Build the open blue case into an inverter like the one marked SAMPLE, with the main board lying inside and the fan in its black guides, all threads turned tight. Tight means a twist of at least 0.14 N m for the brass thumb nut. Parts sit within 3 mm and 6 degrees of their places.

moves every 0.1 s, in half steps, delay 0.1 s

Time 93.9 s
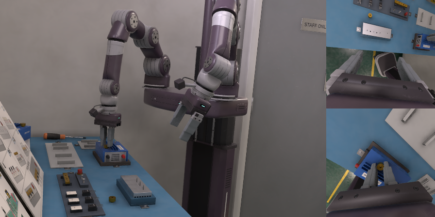C507 R447588611500600500407500538020e458463627 L512552532458590512474475593094e547446567

R500498502500514500500
R498496498498514498500
R498496500498514498500
R500498504498510500500
hold
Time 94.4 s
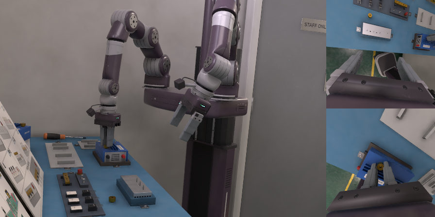C507 R447588611501600499413501549019e457463627 L512552532458590512474475593094e547446567

R500498504500502500500
hold
R500498504500500500510
R500498504500498500509
hold
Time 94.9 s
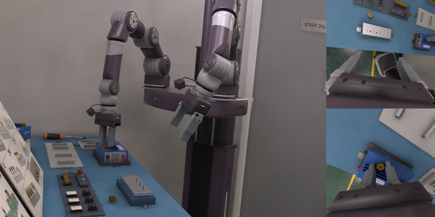C507 R447588611501600499414501551029e457463627 L512552532458590512474475593094e547446567

R500500502500476502500
R500500502500440502500
R500498502500416500500
R500498502500410500500
R500498502500408500500
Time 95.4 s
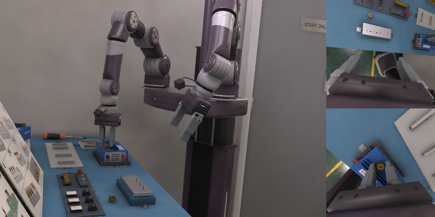C507 R447588611500600500400500505028e458463627 L512552532458590512474475593094e547446567

R500498502500408500500
R500498502500432500500
R500498504500472500500
hold
R500500502
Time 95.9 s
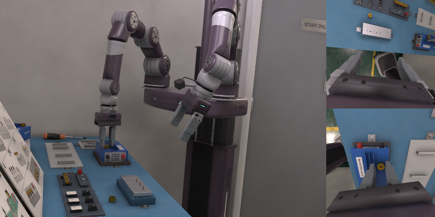C507 R447588611500600500413500450028e458463627 L512552532458590512474475593094e547446567

R500500502500500500482
hold
hold
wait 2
R500498502500508500500
R500498502500518500500
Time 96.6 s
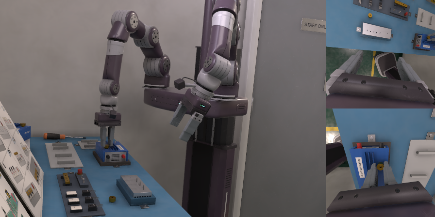C507 R447588611500600500413500450020e458463627 L512552532458590512474475593094e547446567

R500498502500518500500
R500498502498510500500
hold
hold
hold
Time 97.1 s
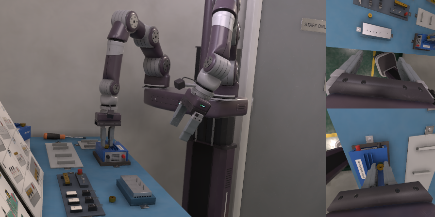C507 R447588611500600499408500460020e458463627 L512552532458590512474475593094e547446567

hold
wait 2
R500498502500542500500
R500498502500578500500
R500498500500558500500
hold
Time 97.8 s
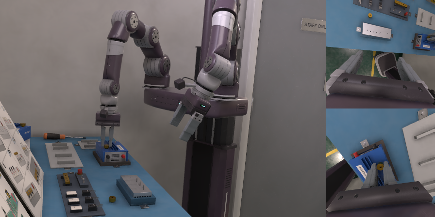C507 R447588611500600500400500493019e458463627 L512552532458590512474475593094e547446567

R500498502500504500500
hold
hold
R500498502500500500510
R500498502500500500509
hold
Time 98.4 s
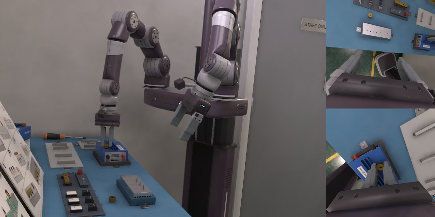C507 R447588611500600500400500497029e458463627 L512552532458590512474475593094e547446567

hold
R500496502
R495484492498502500500
R490470477496502500500
R477472448490508499500
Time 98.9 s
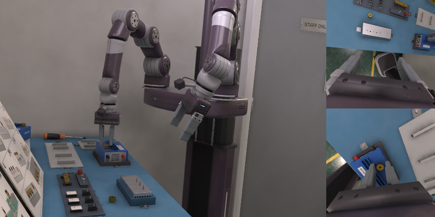C507 R446586609500600499400500498028e458462628 L512552532458590512474475593094e547446567

R464482423484516500507
R457490410478520500500
R456496406472524503500
R456500406468528505500
R456502406469528507500
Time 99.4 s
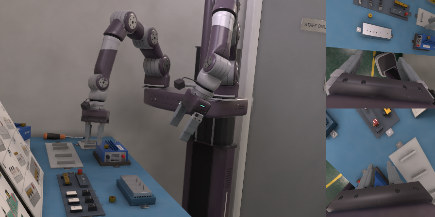C507 R435583586497598481401500515035e457464626 L512552532458590512474475593094e547446567

R456504406469528509500
R456508406469526509500
R456514406473524509500
R459520410477520508500
R469526433485514508500
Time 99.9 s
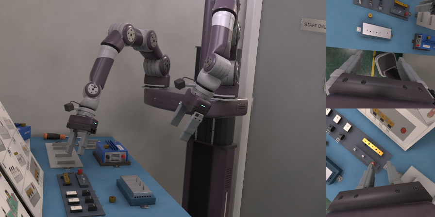C507 R424586561483590459408500539035e456476621 L512552532458590512474476593094e547446567

R480526458492506505500
R490514479494502503500
hold
hold
R500498502
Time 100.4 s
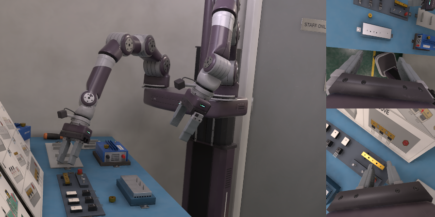C507 R420590553479587455410500543035e455486617 L512552532458590512474475593094e547446567

hold
hold
B500501501
B501508505
B502521512
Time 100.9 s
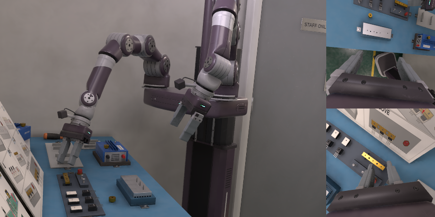C507 R420591552479586454410500543035e455486617 L512552532458590512474476593094e547446567

B503535520
B504547527
R510498495502500502500 B504553530
B504553531
R501498506 B504548528
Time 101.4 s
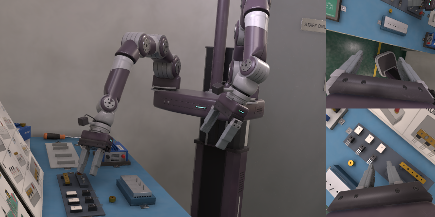C507 R446591524483587453406500534035e472486595 L540553512457590508465475590094e568446553

B504540523
B502527516
B501512508
hold
R495498509
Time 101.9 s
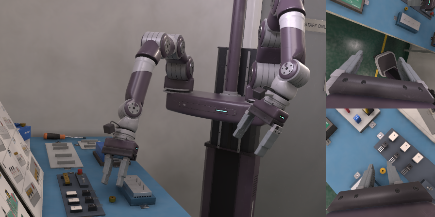C507 R465590507485587452404499528035e489486577 L559552501456590505460475588094e587446542

hold
hold
hold
hold
hold
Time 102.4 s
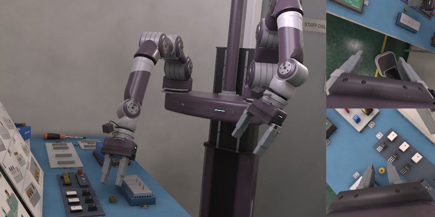C507 R464590507486587452404500528035e489486576 L558552501456590505460475588094e587446542

hold
R500522504 Le501508506
R502546504
R502548504
R500532502
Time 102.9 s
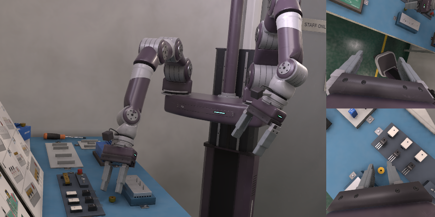C507 R464597508486587452404500528035e489491576 L558552502457590505460476588094e587447543

R500520504
hold
hold
hold
R500498502500500500475
hold
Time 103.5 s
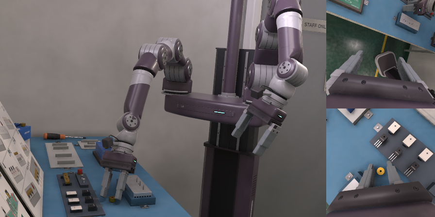C507 R464601508486587452404500528035e489496577 L558552502457590505460475588094e587447543

hold
hold
R500496504
R500480504
R499462506
R498452518
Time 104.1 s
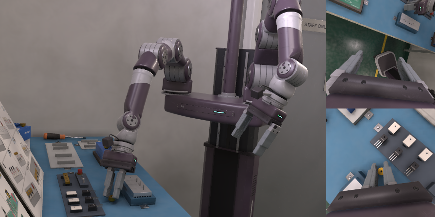C507 R464599508486587452404500528019e489494576 L558552502457590505460475588094e587447543

R496448537
R492454565
R489464592
R488474606
R489480608
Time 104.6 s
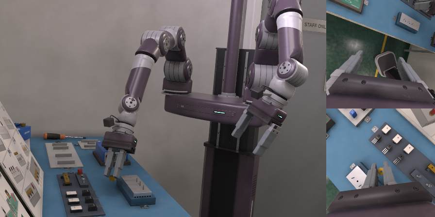C507 R463587520485586452404500528019e490483589 L558552502456590505460475588094e587447543

R489484608502498498500
R489486608
R486488606e508482576
R486490606e502472562 Le500500500
R488492606502498500500e499466552
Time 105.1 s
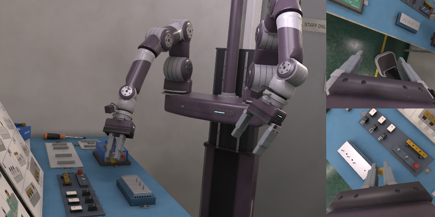C507 R459582549487586451404500527019e493479614 L558552502456590505460475588094e587447543

R489492608e493466549
R489492608e490466545
R491496607502500500500e488468539 Le500500502
R491498607e482470538 Le500502504
R489496608502498500500e475472537 Le501502506
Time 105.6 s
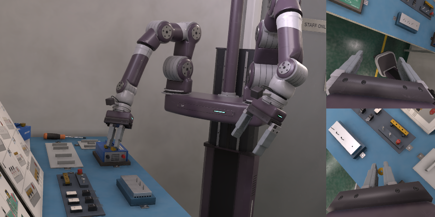C507 R456579577487586451404500526019e492470628 L558552502457590505460475588094e587447543

R488498606
R488500606
R488500606
R488502606
R488506604
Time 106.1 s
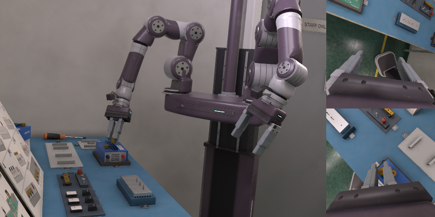C507 R453579606488586451403500525019e487465640 L558552502456590505460475588094e587448543

R490512599502500500500
R492516579
R495518553
R497512526
R499504510
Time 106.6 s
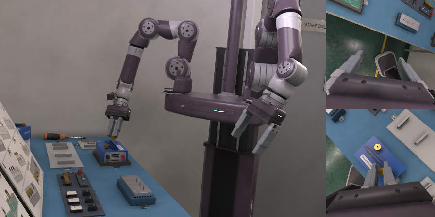C507 R451582628488586451403501525019e482467652 L558552502457590505460475588094e587448543

hold
hold
hold
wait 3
R502500500
hold
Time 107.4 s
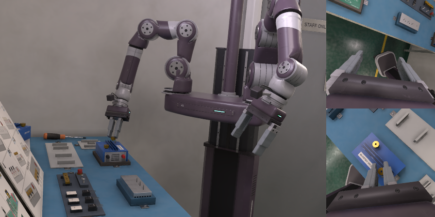C507 R451583629488587452403500525019e482467653 L558552502457590505460476588094e587448543

hold
hold
R506500520 Le501508508
R512504537e494500525 Le501508510
R511506527498498500500e486500521
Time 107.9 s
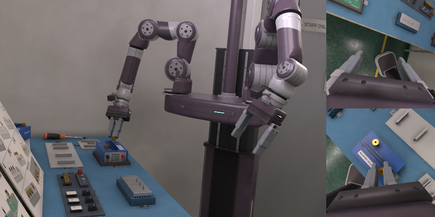C507 R451583632488587452403500525019e482468654 L558552502457590505460476588094e587448544

R503508512e485506510
R500514502e486510503
R500516500e486510503
R502514500e490510501
hold
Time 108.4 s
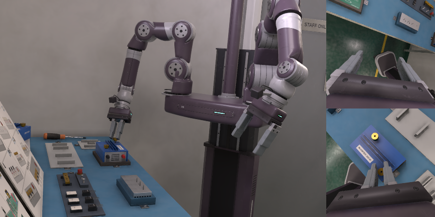C507 R452586634488586451403500524019e479469657 L558552502456590505460475588094e587449544

R500504502502500500500
hold
hold
R500500502500500500511
hold
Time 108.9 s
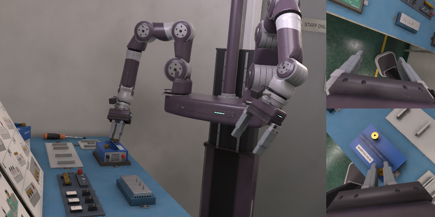C507 R452586634488587451403500524020e478470657 L558552502457590505460475588094e587449544

hold
hold
hold
R500490502500492500500
R498482502502478500500
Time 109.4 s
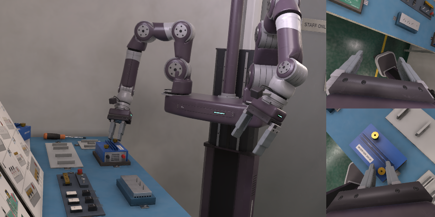C507 R453586634488587451403500524030e478470657 L558552502457590505460476588094e587449544

R500484500506452499500
R502490500514426501500
R504494502535416505500
R504496504552416515504
R502494502553416525500
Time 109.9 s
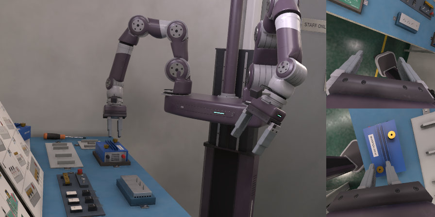C507 R452583635511595470406500466030e471465652 L558552502457590505460476588094e587449544

R502494502543414528500
R502494502524406524500
R500496504507398513500
R501498506500396504500
R503498506500396502500
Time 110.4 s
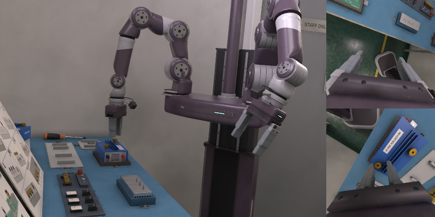C507 R452582635500600500468500405034e472458638 L558552502457590505460476588094e587449544

R503500506500396500500
R502500504502396496500
R502500504508400483500
R502500504517402472500
R500502504518402480500
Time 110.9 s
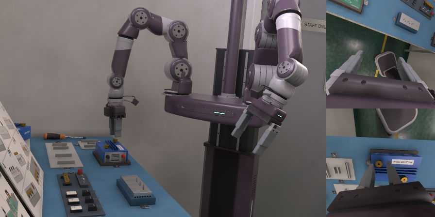C507 R453582635508600506562500421034e471458637 L558552502457590505460476588094e587449544

R500502504509400493500
R503500506498398502500
R505500506490398503500
R503502506488398501500
R500502504488396499500
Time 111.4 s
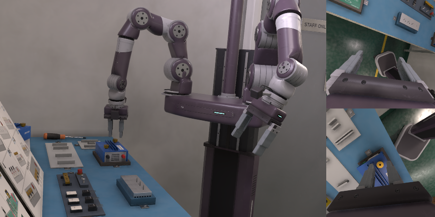C507 R453583636500599514600499507034e471459633 L558552502457590505460475588094e587449544

R500502502489396495500
R500502502489398493500
R500504502491402493500
R500506504493408493500
R500508504495432494500
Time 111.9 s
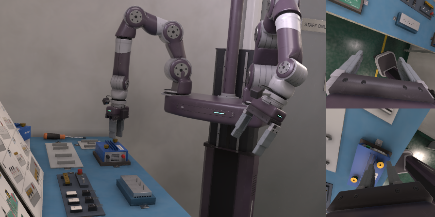C507 R453584636498600502550500587034e466458637 L558552502457590505460475588094e587449544

R500512502498462496500
R500510500500482498500
hold
R502498502
hold
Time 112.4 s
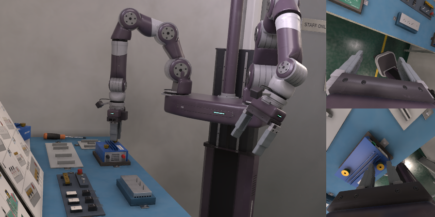C507 R453587637501600500525500597034e461460638 L558552502457590505460476588094e587449544

R502498502500502502494
hold
R500500502498500502500
hold
R500500502500500500483
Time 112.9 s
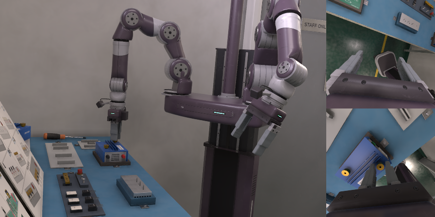C507 R453587637499600500525500597028e463460638 L558552502457590505460476588094e587449544

hold
hold
hold
R500498502500506500500
R500498502500546500500
R500498502500590500500
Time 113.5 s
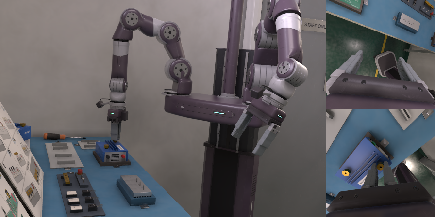C507 R453587637500600500527500596019e462460638 L558552502457590505460475588094e587449544

R500498502500612500500
R500498502500618500500
R502498504500618500500
R502498504498618500500
R502498504498616500500
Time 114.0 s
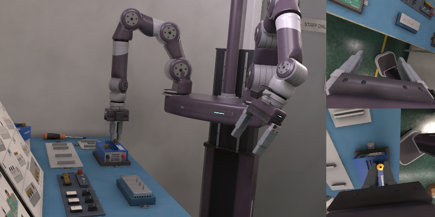C507 R453587636499600500596501529019e463460638 L558552502457590505460475588094e587449544

R502498504500616500500
R502498504500616498500
R502498502500616498500
R502498502500606500500
R500500502500590500500
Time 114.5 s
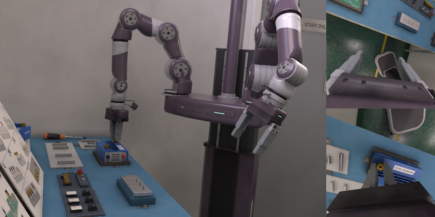C507 R453587637500600500568500427019e461460638 L558552502457590505460476588094e587449544

R500500502500586500500e516504502 Le500500498
R502500502498598500500
R502500502498610500500
R502500502500614500500
R502500502500616498500
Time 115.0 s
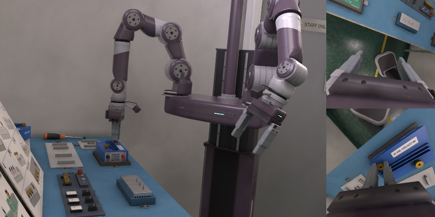C507 R453587637499600499480499402019e464460638 L558552502457590505460476588094e587449544

R502500502498616498500
R502500502498616500500
R500500502500616500500
R500500502500616500500
R500500500500616500500
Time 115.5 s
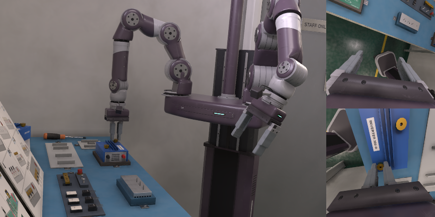C507 R453587637500600500403500475019e463460638 L558552502457590505460476588094e587449544

R500500500500616500500
R500500500498616500500
R500500500498604500500
R500500500500560500500
R500500502500518500500
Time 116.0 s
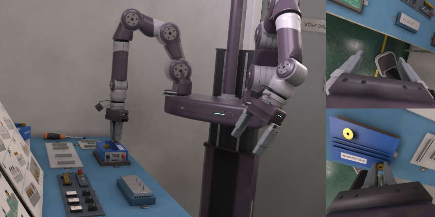C507 R453587637500600499433500574019e463460638 L558552502457590505460476588094e587449544

R500500502500502500500
hold
hold
R500500500500500500510
R500500500500500500509
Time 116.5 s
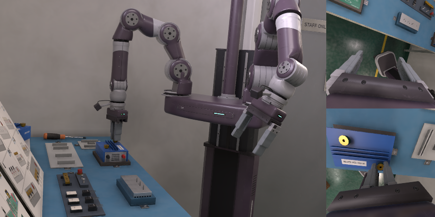C507 R453587637500600500440500580019e463460638 L558552502457590505460475588094e587449544

R500498502
hold
R502498502500488502500
R502500502500444502500
R502498502500402500500
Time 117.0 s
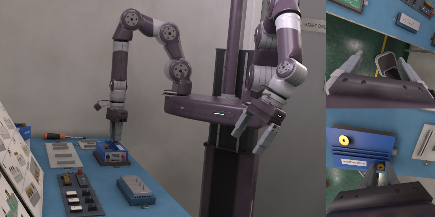C507 R453587637499600500437500578028e463460638 L558552502457590505460476588094e587449544

R500498500500386500500
R500500502500384500500
R502500502500384500500
R502498502500384500500
R500498502500384502500
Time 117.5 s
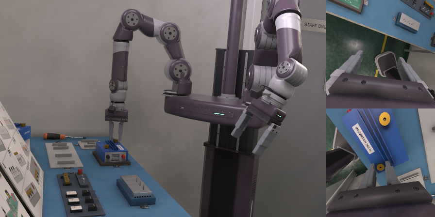C507 R453587637499600500401499485028e463460638 L558552502457590505460476588094e587449544

R500498502500384502500
R502498502502384500500
R502498502502388500500
R502500500500398500500
R502500502500406500500
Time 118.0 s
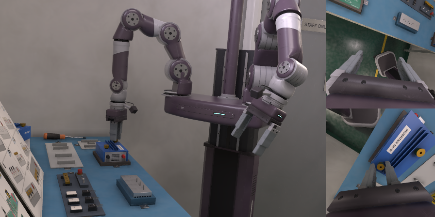C507 R453587637499600500470500405028e463460638 L558552502457590505460476588094e587449544

R502500504500404500500e484498498 Le500502500
R502498502500394500500
R502500500500386500500
R500500500500386500500
R500498502500386502500
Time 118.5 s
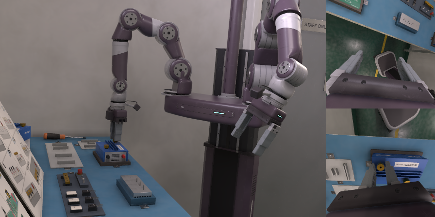C507 R453587637500600500564500423028e462460638 L558552502457590505460475588094e587449544

R502498502500384502500
R502498502502384500500
R500498502502384500500
R500498502500384500500
R500498502500384500500
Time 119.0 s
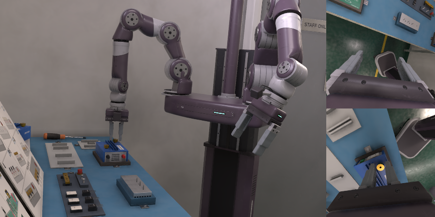C507 R453587637500600500597500523028e463460638 L558552502457590505460476588094e587449544

R500498502500384502500
R502498502500384502500
R502498502500412500500
R500498500500458500500
hold
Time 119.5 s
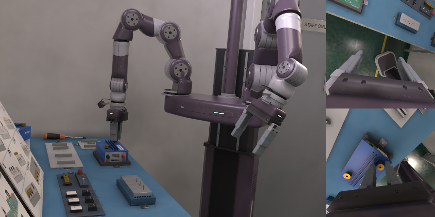C507 R453587637500600500529500596028e463460638 L558552502457590505460476588094e587449544

hold
hold
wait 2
R502498502
hold
hold
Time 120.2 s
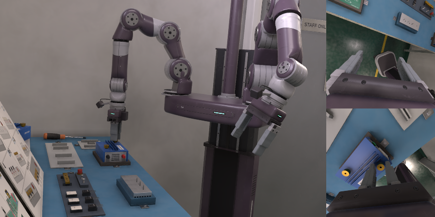C507 R453587637499600500525501597028e463460638 L558552502457590505460476588094e587449544

R502498502500500500483
hold
hold
hold
R502500502500508500500
R502500502500550500500
